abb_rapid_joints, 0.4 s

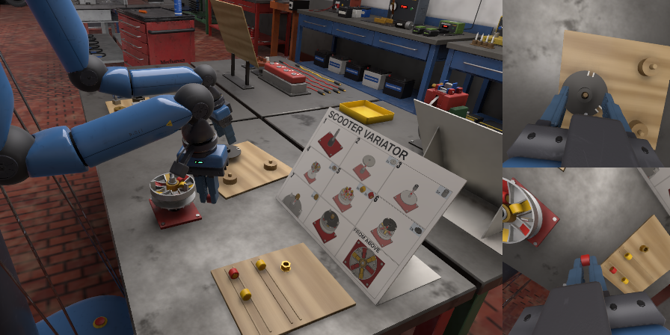R joints -11 -2 107 3 -98 -54, 444 -131 144, 12 8 -99, 90 -42 8, 14. L joints 9 10 81 -3 -71 11, 563 307 84, 32 11 -94, 33 -94 0, 60. Torso joints 815. Base. Camera 355 -810 599, 23 84 -49, 97 -24 4
T_ROB_R: MoveAbsJ [-11.2,-1.6,107.1,3.3,-97.8,-53.6], vmax, fine, tool0;
T_ROB_R: g_MoveTo 13.9;
T_ROB_L: MoveAbsJ [9.3,9.7,80.8,-3.4,-70.8,10.7], vmax, fine, tool0;
T_ROB_L: g_MoveTo 60.2;
Set_torso [815.4];
Set_base [0.0,0.0,0.0];

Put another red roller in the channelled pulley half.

T_ROB_R: MoveAbsJ [-22.6,-1.6,108.6,1.7,-102.5,-58.7], vmax, fine, tool0;
T_ROB_R: g_MoveTo 10.0;
Set_base [0.1,0.1,0.0];
